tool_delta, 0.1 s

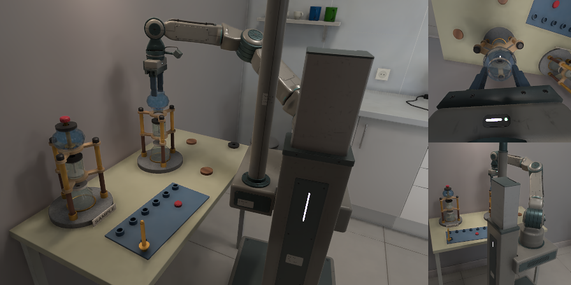R -205 308 1073, 0 100 0, -18 0 -98, 55. Base. Camera 622, 2 44 90, 100 -4 0

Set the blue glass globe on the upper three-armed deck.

R500500499500500500490 B500500500
